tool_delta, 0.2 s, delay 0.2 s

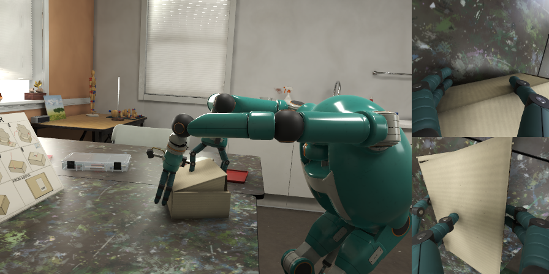R 18 289 1151, -20 98 -5, 95 21 21, 80, tips 0 -48 145, 12 49 146, -12 49 146. L -118 343 1085, -26 93 25, -4 -27 96, 105, tips 0 62 146, 12 -59 146, -12 -60 147. Base. Camera 1144, 1 15 99, 100 -6 0

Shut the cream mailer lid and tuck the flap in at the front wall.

R501516508485500500503t500499500i500502500m500502500 L500500501500500500499t500499500i500500500m500500500 B500500500
